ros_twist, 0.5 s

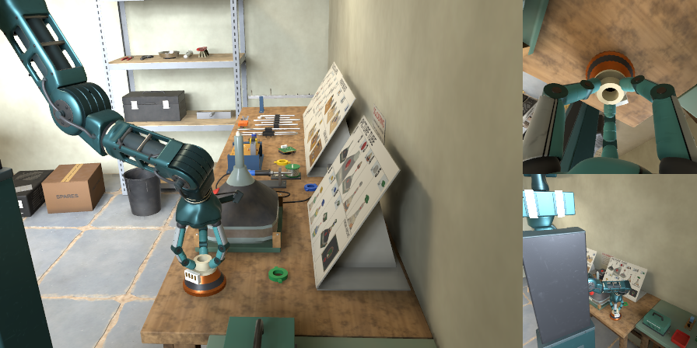R 103 -396 821, 0 0 -100, -91 -41 0, 31, tips 0 -23 152, 21 12 152, -21 12 151. Base. Camera -634 -834 1332, 87 35 -36, 37 -93 -3

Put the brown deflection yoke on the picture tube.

twist: {linear: {x: 0.003, y: -0.001, z: 0.073}, angular: {x: 0.00, y: 0.00, z: -0.02}}
gripper: {position: 0.016}
thumb: {thumb_x: 0.000, thumb_y: 0.004, thumb_z: -0.003}
index: {index_x: -0.004, index_y: -0.002, index_z: -0.004}
middle: {middle_x: 0.004, middle_y: -0.004, middle_z: -0.004}
cmd_vel: {linear: {x: 0.000, y: 0.000}, angular: {z: 0.000}}
